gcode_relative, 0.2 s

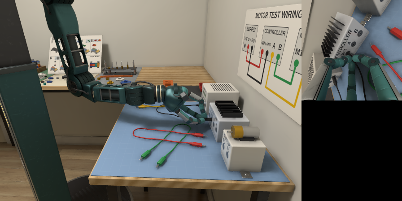R 319 -466 45, 53 -60 -60, -40 45 -80, 4, tips 0 -9 151, 9 5 152, -10 6 152. Base. Camera -211 -781 364, 63 68 -39, 72 -69 -3

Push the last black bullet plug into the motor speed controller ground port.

G91 G1 X-1.0 Y1.2 Z0.1 A0.0 B0.0 C0.0 S10.9
M100 (thumb) 0.0 -8.8 2.0
M100 (index) 8.4 4.7 2.9
M100 (middle) -8.0 5.0 3.0
